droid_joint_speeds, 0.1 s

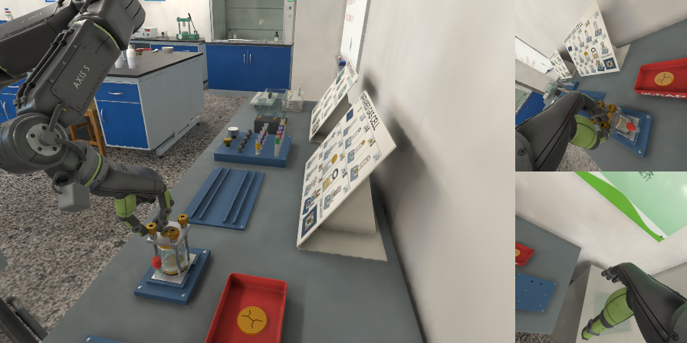R joints 117 37 -76 94 82 -98 56, 501 -150 423, 0 0 -100, 100 0 0, 96, tips 15 -12 123, 21 106 124, 4 106 125, -13 107 122, -28 104 102. L joints 116 29 -129 113 80 -95 141, 446 232 136, -6 12 -99, -43 -90 -8, 11, tips 15 -33 124, 24 -58 125, 7 -59 125, -10 -42 56, -22 -42 51. Torso joints 449. Base. Camera 787 -55 467, -38 79 -48, 90 44 1

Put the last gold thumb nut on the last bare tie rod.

[-0.02, 0.01, -0.01, 0.02, -0.01, 0.01, 0.01, 0.00, 0.000, 0.000, 0.000, 0.000, 0.000, 0.000, 0.000, 0.000, 0.000, 0.000, 0.000, 0.000, 0.000, 0.000, 0.000, -0.33, 1.11, 0.40, 0.85, -1.67, 0.42, -1.81, 1.00, 0.000, 0.000, 0.000, 0.000, 0.000, 0.000, 0.000, 0.000, 0.000, 0.000, 0.000, 0.000, 0.000, 0.000, 0.000, 0.010, 0.000, 0.000, 0.00]
